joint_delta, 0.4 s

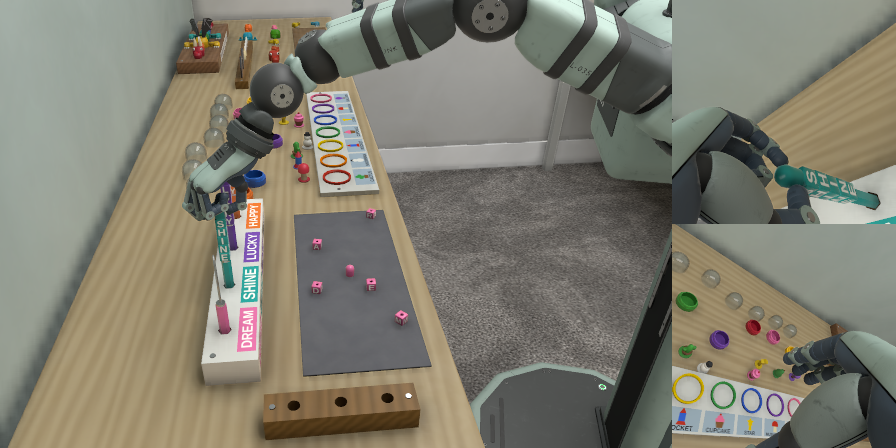R joints 156 30 36 97 58 -17 -18, 546 -266 331, 0 0 -100, 97 -26 0, 81, tips 13 -10 103, 18 89 104, 3 90 105, -11 90 102. L joints 122 5 10 62 36 -23 12, 679 303 164, 0 0 -100, -77 -64 0, 10, tips 15 -23 91, 14 -55 92, 6 -36 62, -8 -34 55. Torso joints 700. Base. Camera 361 940 600, 19 -82 -54, -98 -22 -1

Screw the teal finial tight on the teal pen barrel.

L505505503510497510503498t500497500i501503500m500500500r500500500 B500500500
